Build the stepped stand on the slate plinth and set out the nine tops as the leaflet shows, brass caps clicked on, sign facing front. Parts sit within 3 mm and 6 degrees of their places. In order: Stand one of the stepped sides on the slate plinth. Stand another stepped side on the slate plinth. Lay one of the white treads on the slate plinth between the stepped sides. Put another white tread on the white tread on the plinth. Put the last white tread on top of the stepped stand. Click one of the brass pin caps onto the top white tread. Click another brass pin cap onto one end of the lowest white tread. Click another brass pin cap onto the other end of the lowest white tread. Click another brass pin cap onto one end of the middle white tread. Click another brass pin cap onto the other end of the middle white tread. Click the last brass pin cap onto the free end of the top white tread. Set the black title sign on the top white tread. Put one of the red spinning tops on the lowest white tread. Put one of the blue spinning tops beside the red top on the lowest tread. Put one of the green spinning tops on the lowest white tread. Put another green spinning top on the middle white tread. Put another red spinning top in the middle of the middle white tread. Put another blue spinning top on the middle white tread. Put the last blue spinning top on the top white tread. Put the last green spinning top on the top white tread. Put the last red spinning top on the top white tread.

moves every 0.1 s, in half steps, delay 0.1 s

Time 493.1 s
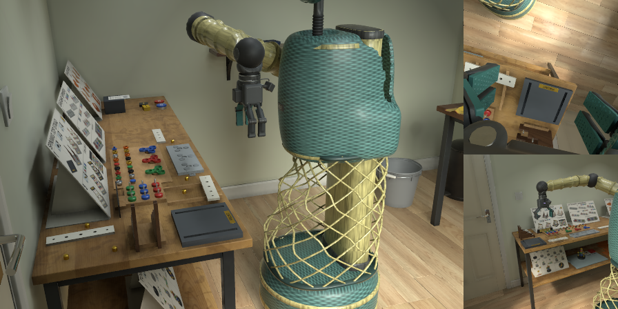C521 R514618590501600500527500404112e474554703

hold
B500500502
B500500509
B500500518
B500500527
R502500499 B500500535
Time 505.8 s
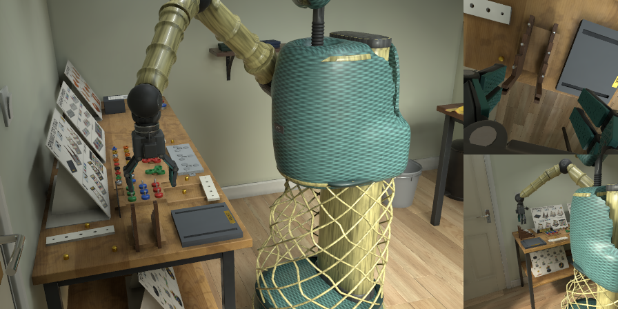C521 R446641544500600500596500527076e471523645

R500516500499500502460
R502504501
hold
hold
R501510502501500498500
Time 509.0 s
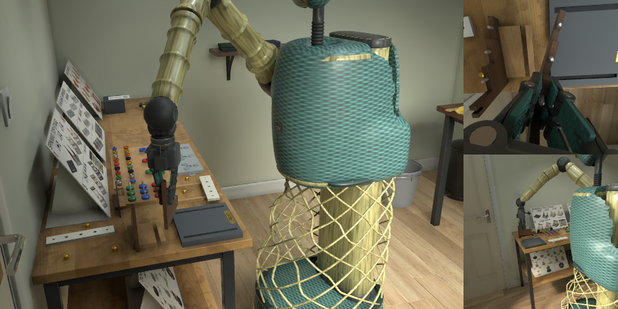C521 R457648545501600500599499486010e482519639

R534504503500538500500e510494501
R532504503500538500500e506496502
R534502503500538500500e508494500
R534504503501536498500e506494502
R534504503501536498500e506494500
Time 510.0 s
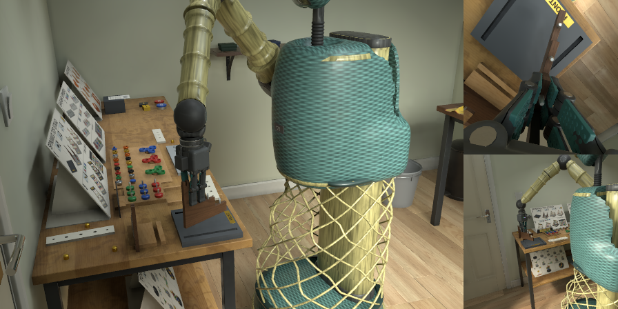C521 R476651547500600500564500423010e486516639

R534504503500536500500e495500503
R534504503500538500500e502498501
R534504503500538500500e502500499
R531504502500532500500e507498498
R522506502501524498500e503500497
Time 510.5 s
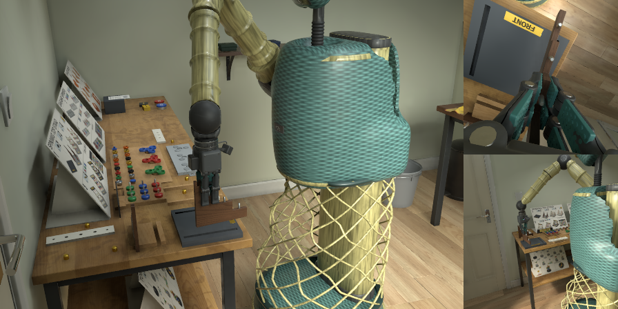C521 R485652548500600500535500406010e487516639

R512512501501514498500e492508498
R506518502500506500500e485514496
R502514501e488510499
hold
hold
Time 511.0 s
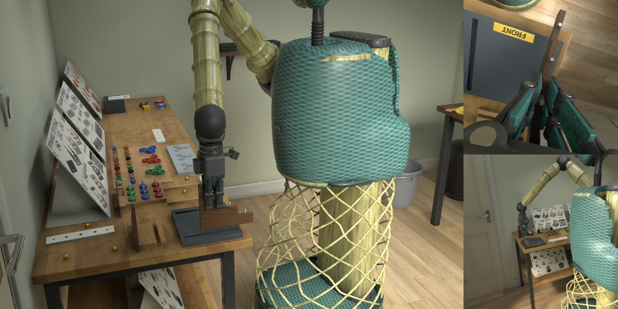C521 R487655548500600500528500404010e485518638

hold
R490500497
R477502494500502500500
R460502489
R447502487
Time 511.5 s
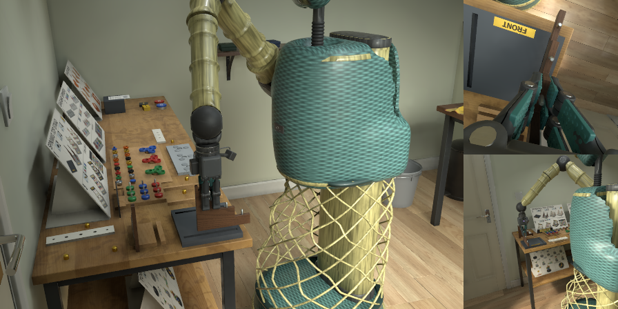C521 R482655547500600500527500404010e483520638

R455506490
R473510492498500499500
R488514497
R496516499e491512495
R500518500
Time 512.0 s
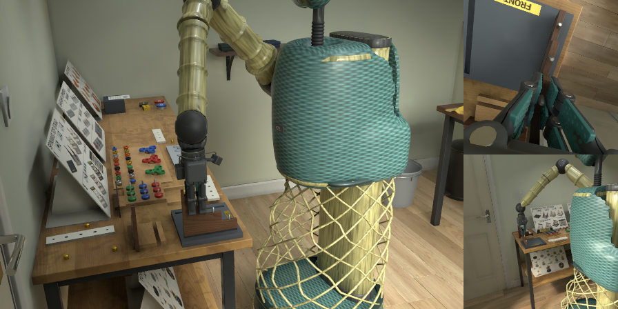C521 R475658545501600500527499404010e478524637

R500516500
R500510500
hold
hold
R500502500500500500516
hold
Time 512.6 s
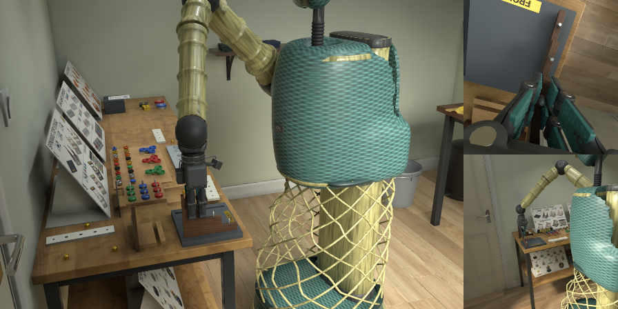C521 R475661545501600500527499404010e478525637

hold
hold
R502492501
R502478501
R500454500
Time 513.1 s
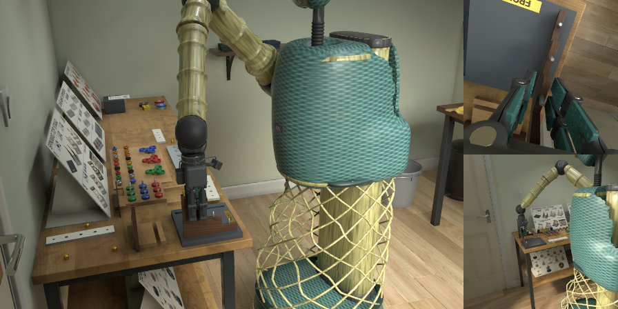C521 R475660545501600500527500404026e478524637

R500428500e504470530
R496414501500496500500e500468537
R489416501500490500500e494474538
R482438499502482501510
R474466497502472499500
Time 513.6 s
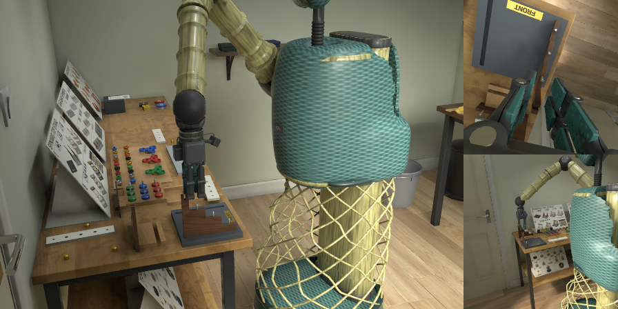C521 R473640545500600499532499405026e478517646

R468490495501466498500
R464500494500464500500
R466502497499464502500
R468502497500464500500
R466502497502464501500e460530510
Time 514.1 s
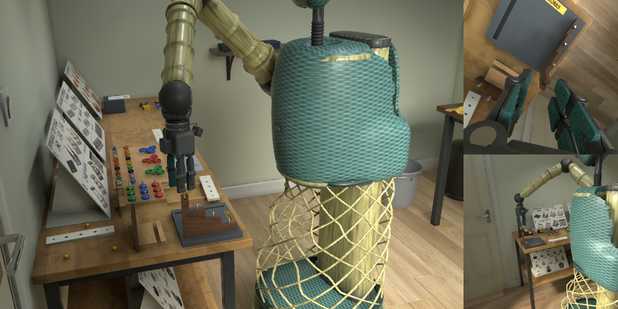C521 R464638544501600500561499421036e468523649

R464504496500462500500
R464504494500462500500
R468504497499464502500
R468502497499464502500
R466502497500464500500
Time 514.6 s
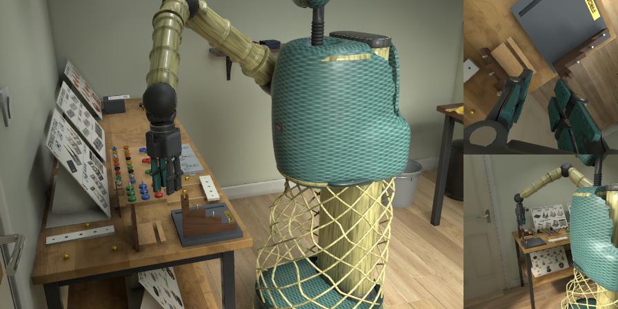C521 R455639543500600500585500447036e459530652

R464502496500464500500e471530508
R466502495499464502500e471532507
R466502495499462502500
R466502497500462500500
R466504497500464500500
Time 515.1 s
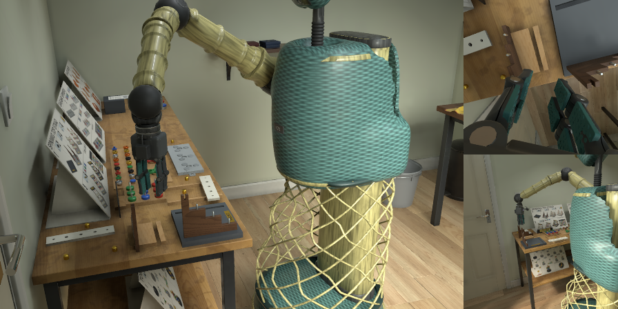C521 R445639541500600500598500480036e451539654

R466504497499464502500
R468502495499464502500
R468500497500464500500
R469502498500466500500e480528505
R474504497500472500500e482526503
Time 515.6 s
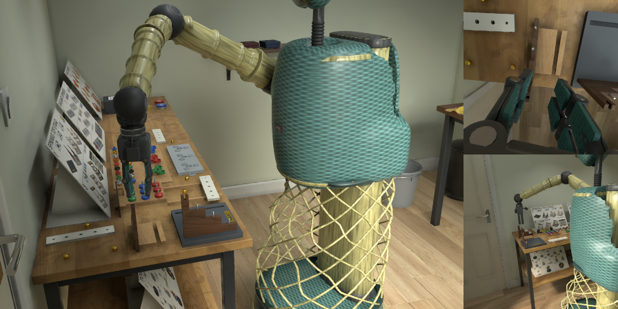C521 R436640540500600500599500515036e446546655

R482510497500482500500e490518499
R492516498499490502500e492514498
R498518499e497508497
Re499504498
hold
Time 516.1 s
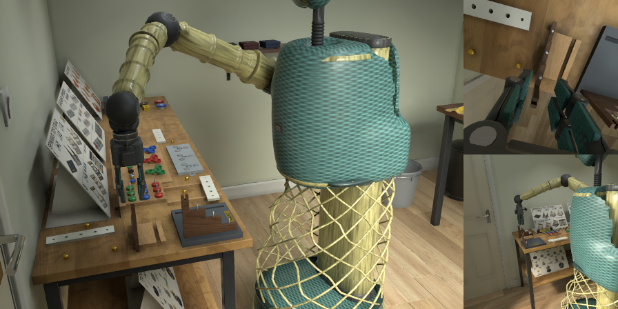C521 R432643540500600500596500527036e444549654

hold
hold
R500510500
R500522500
R500542500501500498500
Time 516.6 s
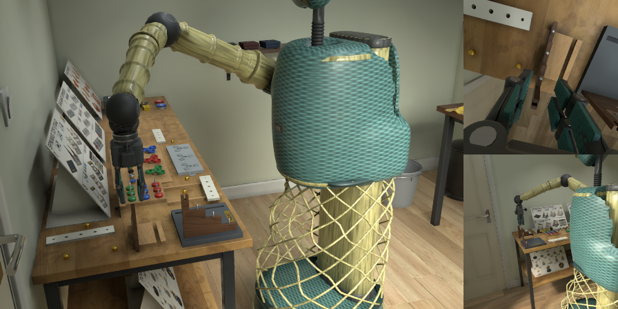C521 R432644540500600500596500527036e444550654

R500558500
R500568500
R500564500e488534490
R500548500
R500530500
